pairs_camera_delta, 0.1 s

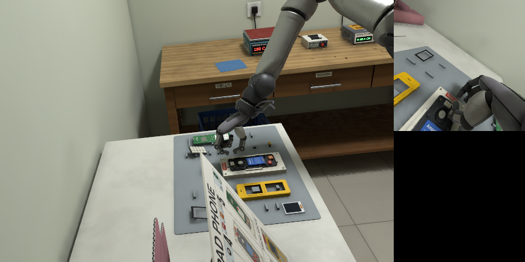R 92 63 976, 10 97 21, -99 11 -1, 3, tips 15 28 91, 16 51 92, 6 37 61, -8 34 55. Base. Camera 1418, -9 -86 -50

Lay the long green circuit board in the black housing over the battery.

position x=+0 y=-2 z=+1 rotation rx=+0.0 ry=+0.4 rz=+0.2 grip=+2 thumb thumb_x=+0 thumb_y=-4 thumb_z=+1 index index_x=-1 index_y=+4 index_z=-1 middle middle_x=+0 middle_y=+0 middle_z=+1 ring ring_x=+0 ring_y=+0 ring_z=+0 | base forward=+0 left=+0 turn_left=+0.0
